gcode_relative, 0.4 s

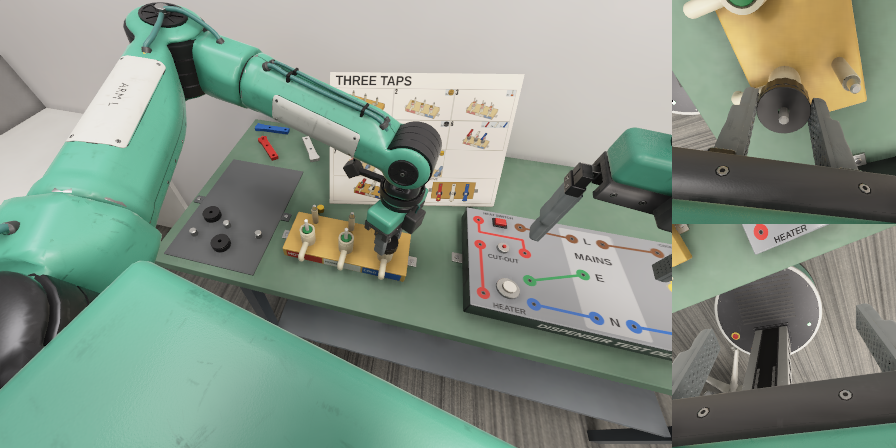R 395 -156 288, 0 0 -100, 0 -100 0, 110. L 450 73 85, 0 1 -100, 95 -32 -1, 41. Base. Head 25 52. Camera 123 31 544, 55 26 -79, 43 -90 0

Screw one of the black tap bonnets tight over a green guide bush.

T2 G91 G1 X0.4 Y-0.6 Z-4.8 A0.0 B0.0 C0.0 S30.8
